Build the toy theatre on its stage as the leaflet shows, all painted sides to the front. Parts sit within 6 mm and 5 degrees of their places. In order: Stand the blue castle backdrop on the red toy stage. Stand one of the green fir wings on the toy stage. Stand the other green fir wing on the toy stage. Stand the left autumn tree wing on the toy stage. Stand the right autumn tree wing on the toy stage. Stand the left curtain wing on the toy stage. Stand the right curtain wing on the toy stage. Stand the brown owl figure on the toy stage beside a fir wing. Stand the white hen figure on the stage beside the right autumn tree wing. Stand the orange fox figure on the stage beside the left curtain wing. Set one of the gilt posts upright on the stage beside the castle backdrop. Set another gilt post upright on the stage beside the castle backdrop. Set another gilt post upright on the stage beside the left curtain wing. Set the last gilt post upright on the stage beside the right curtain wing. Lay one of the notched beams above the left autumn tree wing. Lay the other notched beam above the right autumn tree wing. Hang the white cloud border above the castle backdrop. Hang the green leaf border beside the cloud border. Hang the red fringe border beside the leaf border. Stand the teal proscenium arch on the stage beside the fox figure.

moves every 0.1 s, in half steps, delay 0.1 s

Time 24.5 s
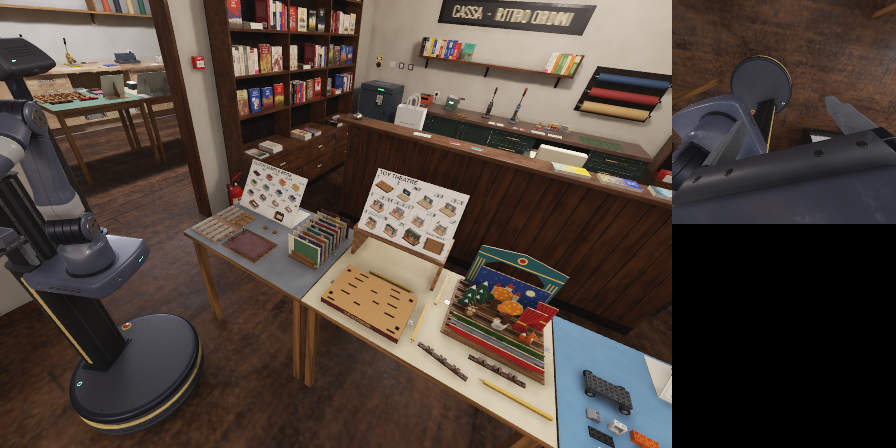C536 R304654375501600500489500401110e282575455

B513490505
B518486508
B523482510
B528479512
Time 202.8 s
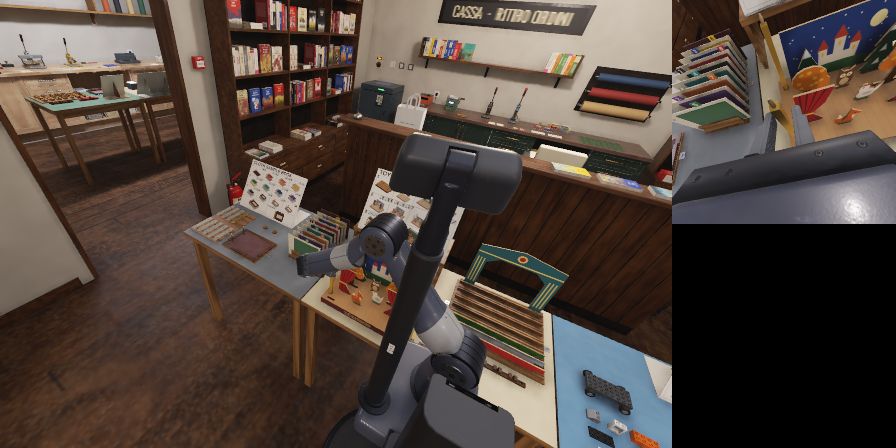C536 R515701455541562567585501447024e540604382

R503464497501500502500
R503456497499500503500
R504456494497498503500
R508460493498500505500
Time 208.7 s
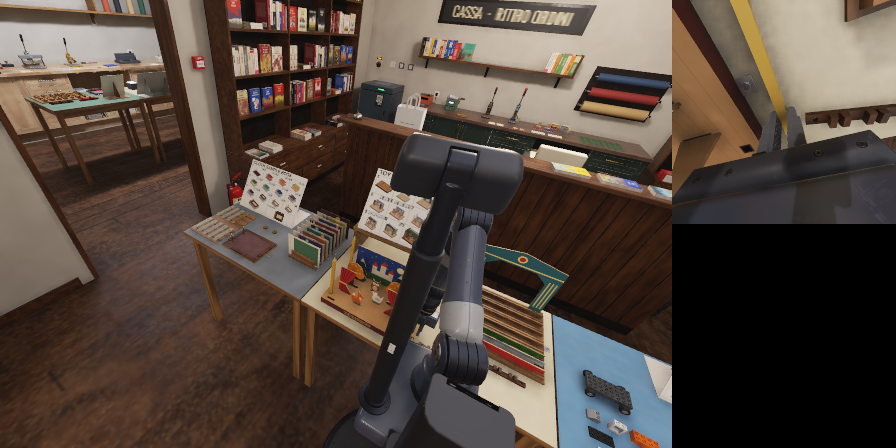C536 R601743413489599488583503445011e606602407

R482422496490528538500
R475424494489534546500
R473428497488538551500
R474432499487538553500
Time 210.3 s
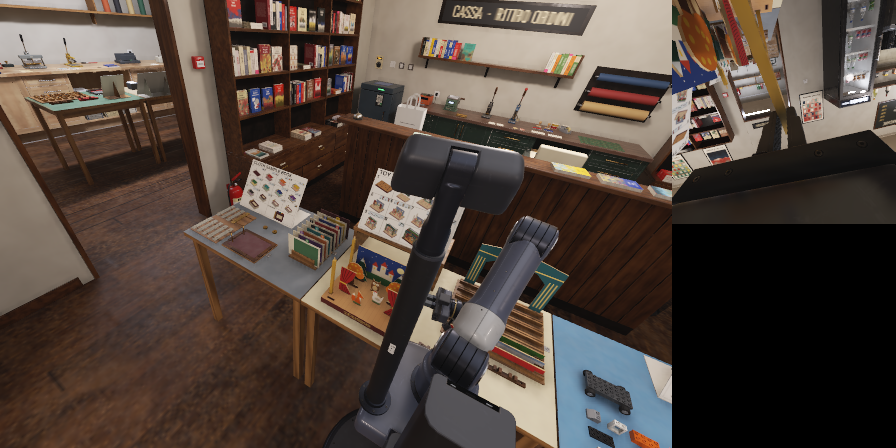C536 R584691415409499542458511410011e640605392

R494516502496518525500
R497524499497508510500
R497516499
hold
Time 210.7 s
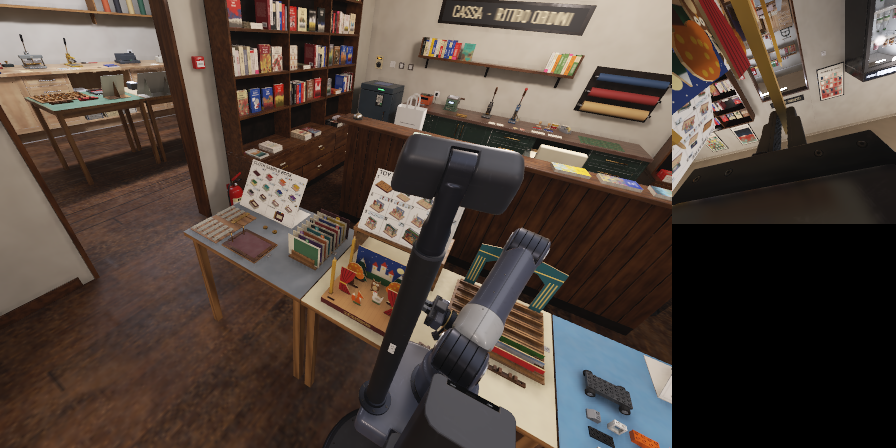C536 R583694415416486552447500415011e648620400

R499500498
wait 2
R499500498
R497502499
R497506499
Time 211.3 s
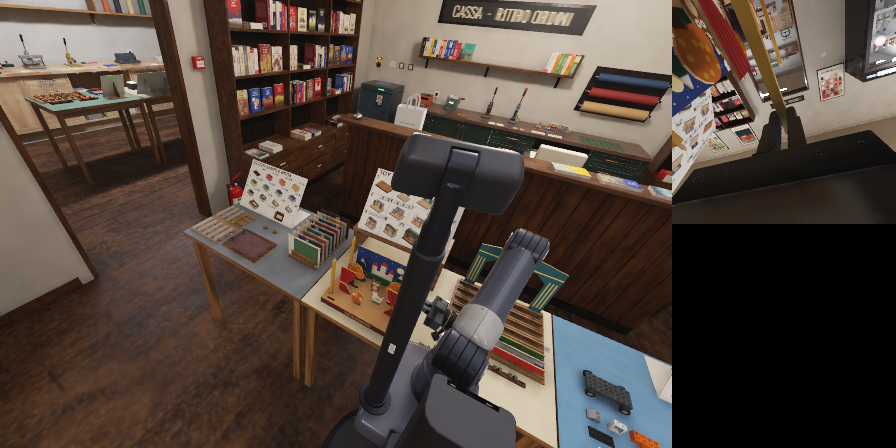C536 R583694415416486552447500415011e648621401

R500508500
R502510499
R499510498
R499508498
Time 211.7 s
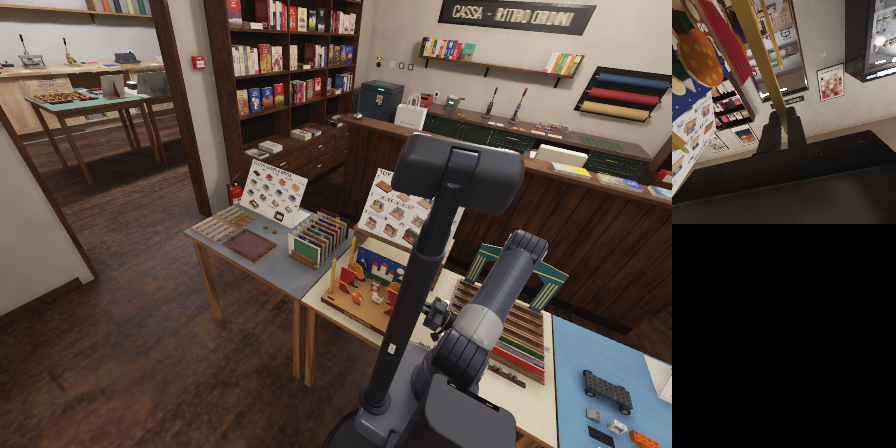C536 R583696416416486552447500415011e649623402

R499508498
R499508498
R499508498
R499508498
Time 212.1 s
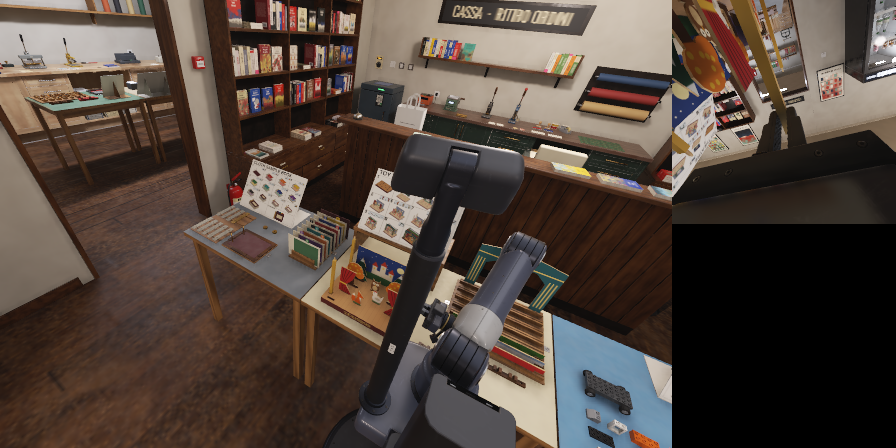C536 R583698415416486552447500415011e650626403

R501510497
R501510497
R500510500
R500508500
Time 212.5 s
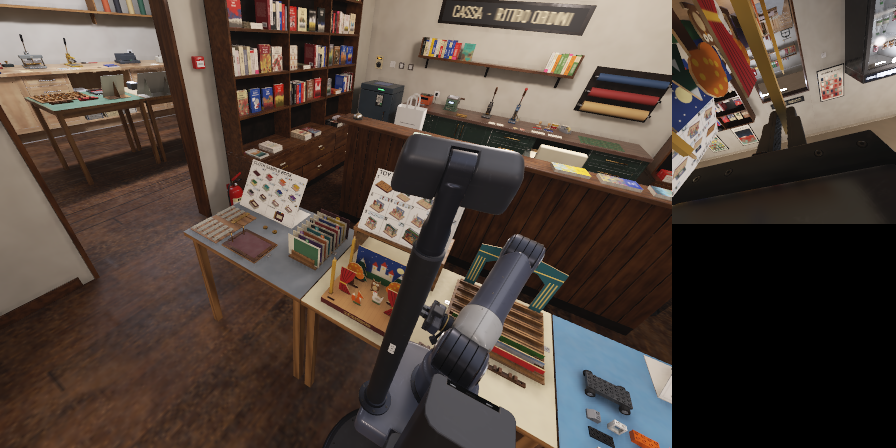C536 R583701415416486552447500415011e651629403

R499508498
hold
R500500500
hold
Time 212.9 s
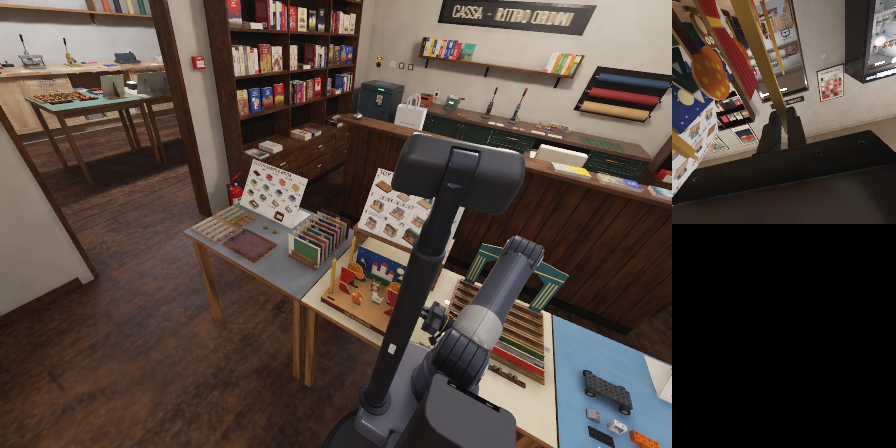C536 R583702415416486552447500415011e651630404

R499500498
hold
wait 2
R499500498500500500513
hold
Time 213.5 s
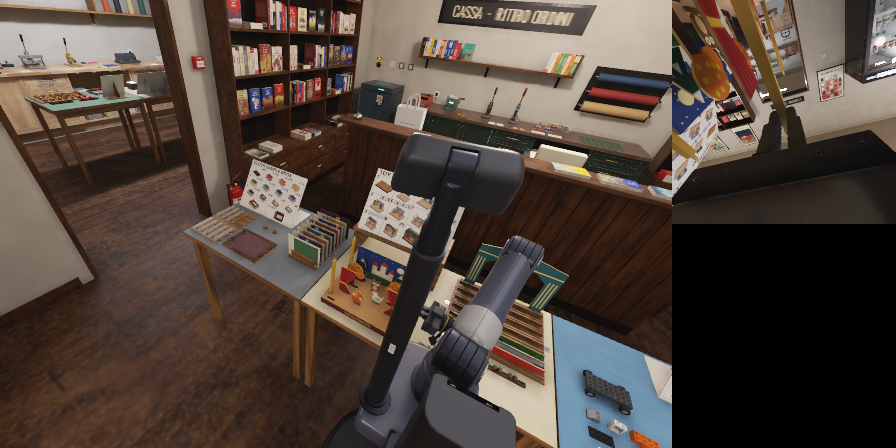C536 R583702415416486552447500415011e651630404

hold
hold
R499496498
R501486497
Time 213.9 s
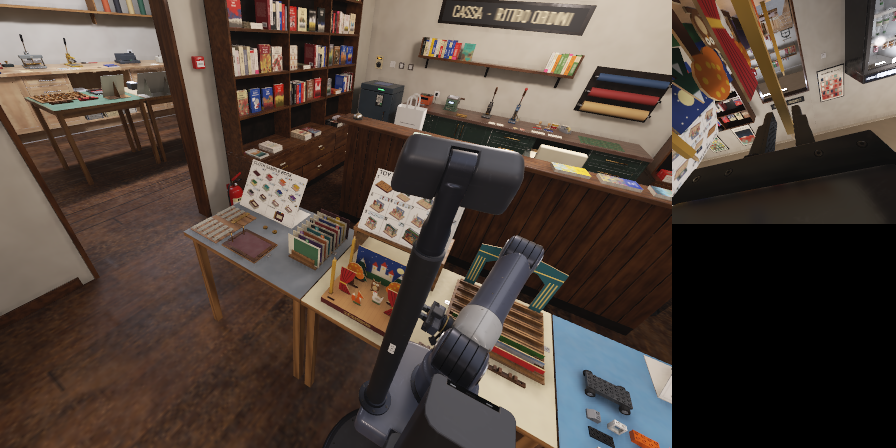C536 R583702415416486552447500415024e651630404

R507478495497500499500
R516478490496500495500
R528484484495500491500
R551496475489500483500
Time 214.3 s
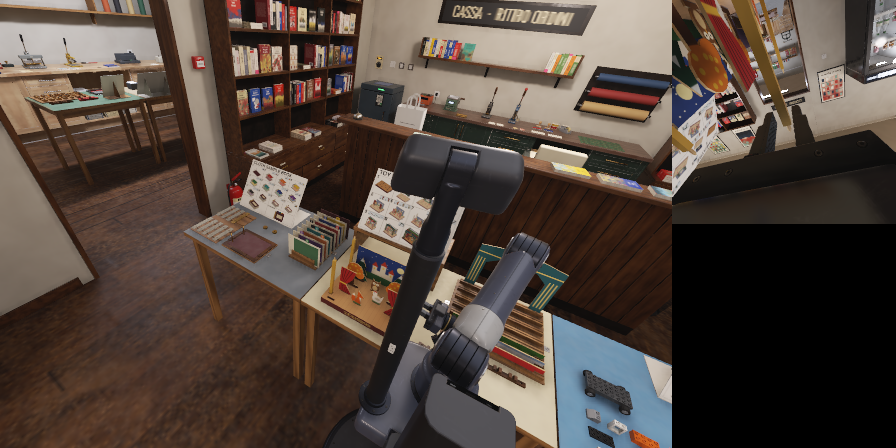C536 R585698415416489552447500415024e651624400

R574510469484500472514
R590526466479500465500
R593536464476500462500
R595542464473500459500
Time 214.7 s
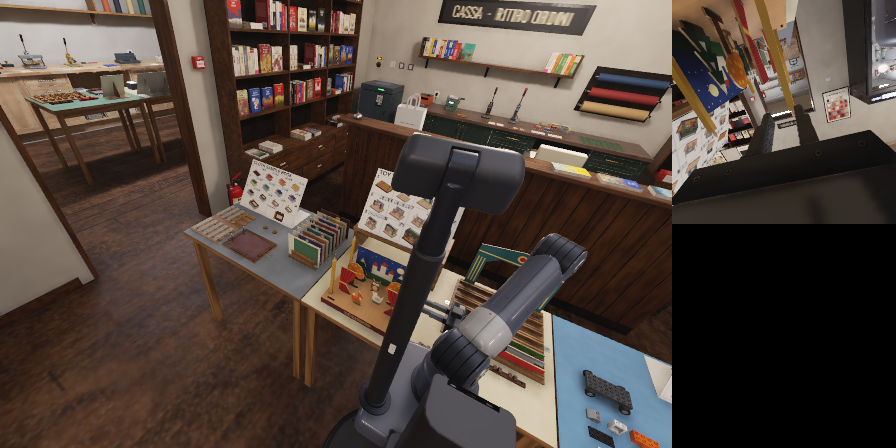C536 R600700408416511553447500415034e655610380

R595546462472498457500
R595548462474498456500
R599548462474498456500
R597548461474498456500
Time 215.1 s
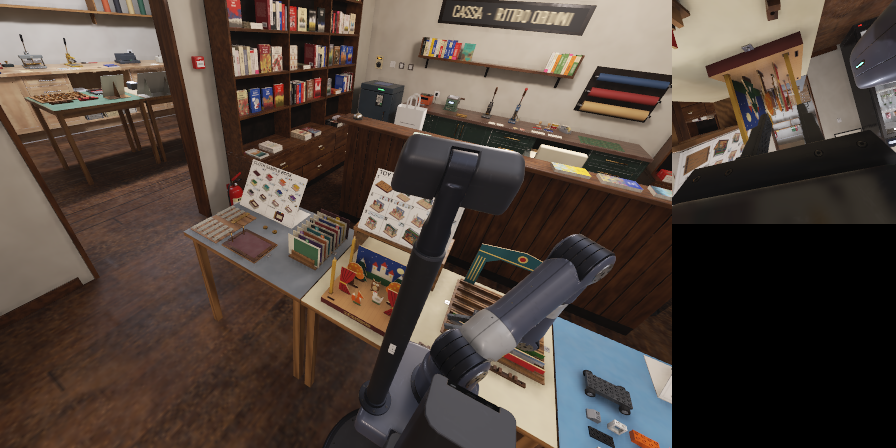C536 R624711399427550546447500415038e651598365

R598548460474500456500
R597548461474500456500
R600548460474498456500
R599550462474498456500
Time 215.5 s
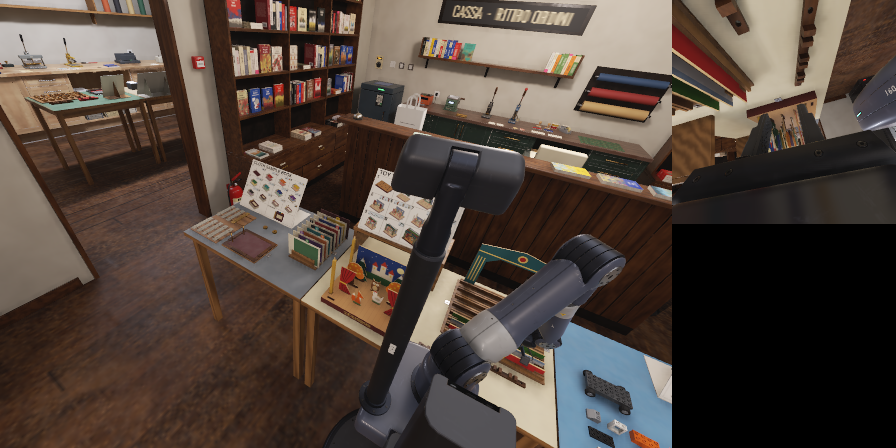C536 R642720392444575535446500416038e649596361

R597552463474500458500
R591558463475500460500
R583564466476498464500
R558560477484498474500
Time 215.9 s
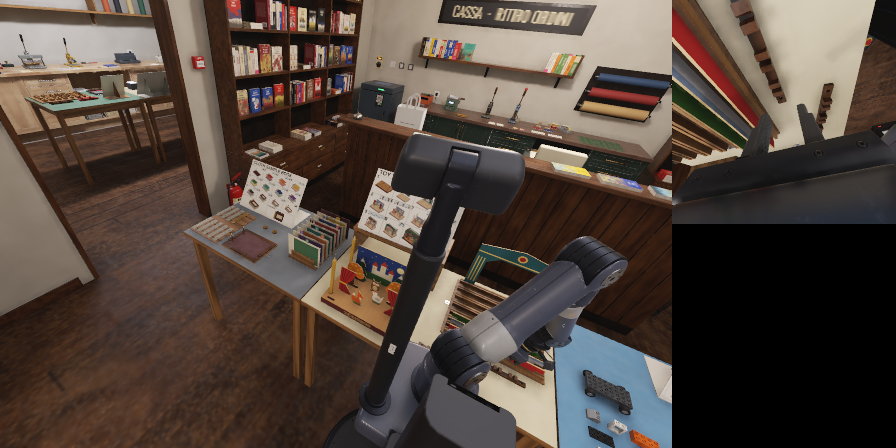C536 R666733382473595517447500415038e653600362

R530550489491500486500
R509530497495500493500
hold
hold
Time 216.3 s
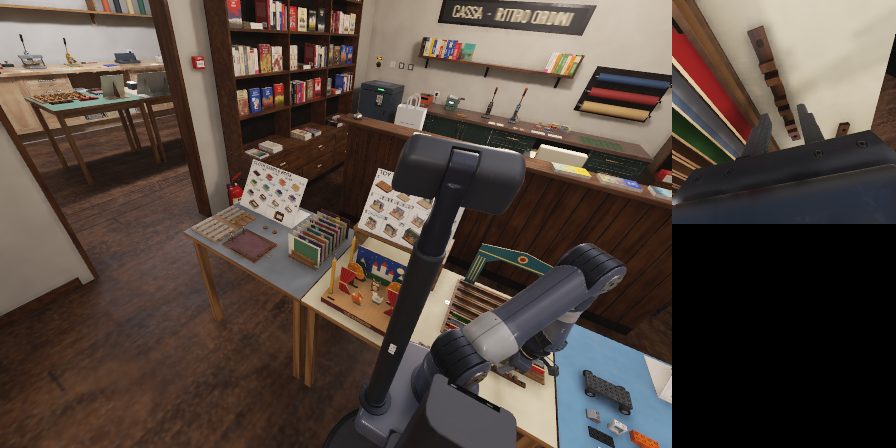C536 R672742380482598512447500415038e657604364

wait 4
R498500501
hold
hold
hold
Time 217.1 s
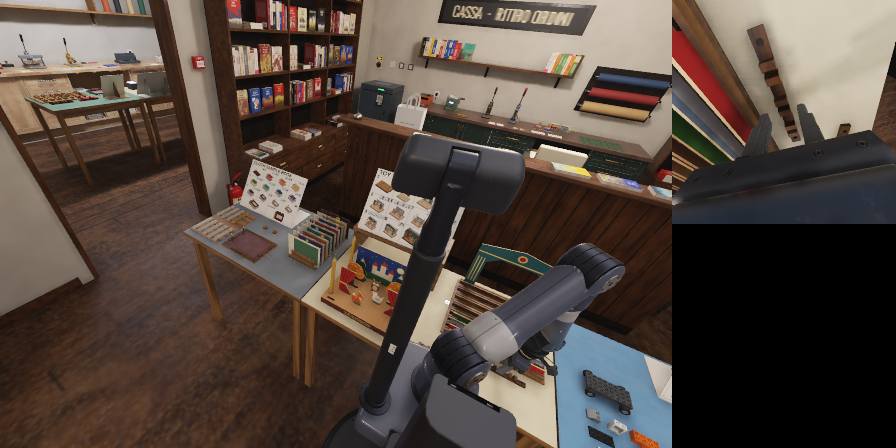C536 R672742380483598511447500415038e657604365

R500514500
R500528500
R499528498
R499520498
R499516498
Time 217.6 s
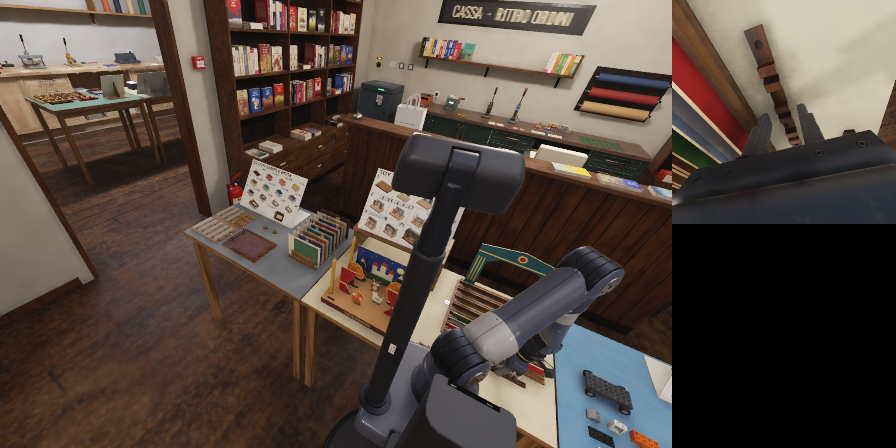C536 R672747380482598511447500415038e661609366

R500514500
hold
hold
R498500501500500500462
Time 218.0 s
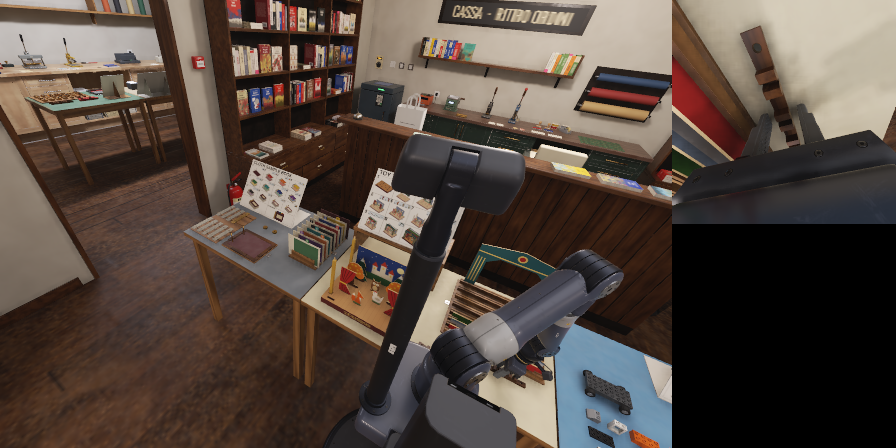C536 R672749380482598511447500415038e662610366

hold
hold
R499498498
hold
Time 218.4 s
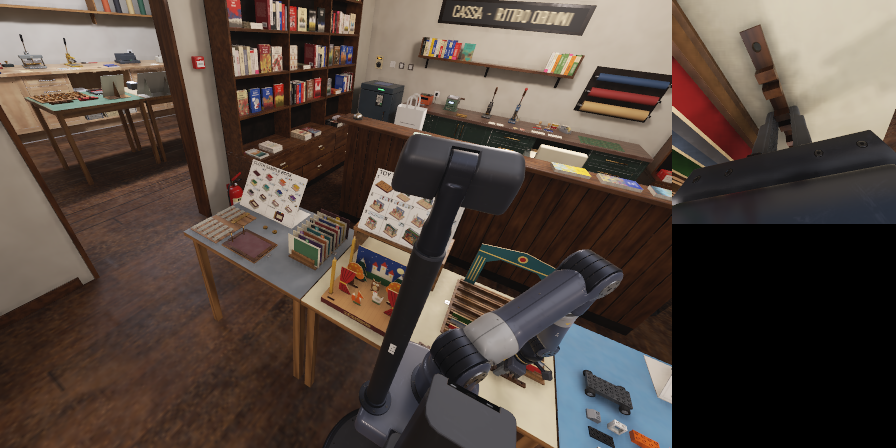C536 R672750380482598511447500415018e662610366

hold
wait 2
R500486500
R496470501
R484454510500496500500
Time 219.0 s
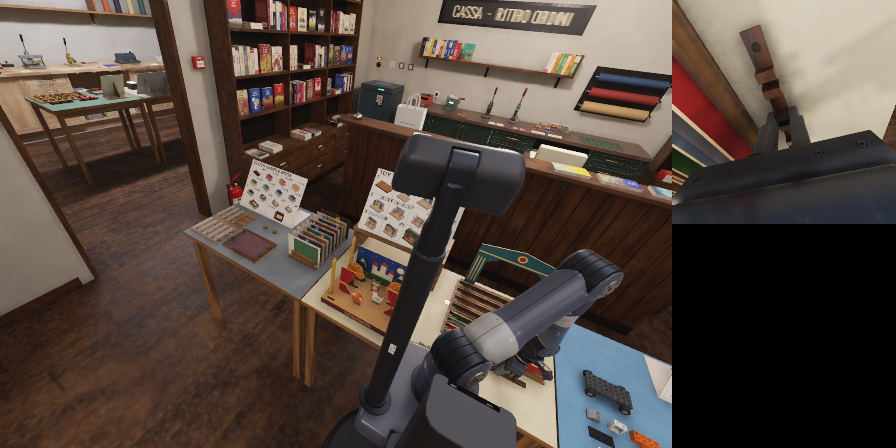C536 R672748380482598511447500415017e661609366

R471442521500492500500
R455434533499486498500
R442436544501482497500
R432438552501480497500
